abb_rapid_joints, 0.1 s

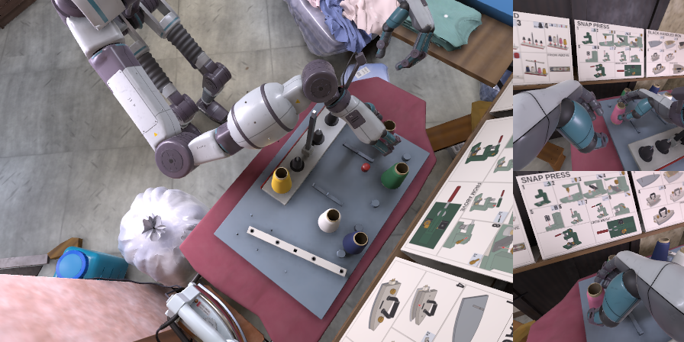R joints 95 15 -51 95 21 -81 96, 909 106 895, 30 57 -77, 88 -47 0, 57, tips 22 19 153, 34 97 155, 9 97 155. L joints 95 58 -39 105 77 -66 53, 810 243 983, 3 -59 -80, -100 -5 0, 39, tips 21 -28 153, 34 -88 154, 9 -87 154. Torso joints 276. Base. Camera 978 -395 1736, -28 20 -94, 74 67 -8
T_ROB_R: MoveAbsJ [95.0,15.1,-50.6,95.0,21.4,-80.6,96.1], vmax, fine, tool0;
T_ROB_R: g_MoveTo 57.3;
T_ROB_R: Set_thumb [21.8,19.1,153.2];
T_ROB_R: Set_index [34.1,96.7,154.7];
T_ROB_R: Set_middle [9.2,96.9,154.7];
T_ROB_L: MoveAbsJ [94.8,57.6,-39.5,105.3,77.1,-65.8,53.0], vmax, fine, tool0;
T_ROB_L: g_MoveTo 38.7;
T_ROB_L: Set_thumb [20.7,-28.3,153.3];
T_ROB_L: Set_index [33.5,-87.6,154.3];
T_ROB_L: Set_middle [9.0,-87.2,154.5];
Set_torso [275.9];
Set_base [0.0,0.0,0.0];

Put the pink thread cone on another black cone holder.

T_ROB_R: MoveAbsJ [94.9,15.0,-51.4,94.4,20.9,-79.7,96.8], vmax, fine, tool0;
T_ROB_R: g_MoveTo 57.5;
T_ROB_R: Set_thumb [21.8,18.5,153.2];
T_ROB_R: Set_index [34.1,96.6,154.7];
T_ROB_R: Set_middle [9.2,97.2,154.7];
T_ROB_L: MoveAbsJ [94.7,57.6,-39.5,105.3,77.1,-65.7,53.0], vmax, fine, tool0;
T_ROB_L: g_MoveTo 38.9;
T_ROB_L: Set_thumb [20.9,-27.6,153.3];
T_ROB_L: Set_index [33.6,-88.4,154.3];
Set_torso [276.8];
Set_base [0.0,-0.1,0.0];
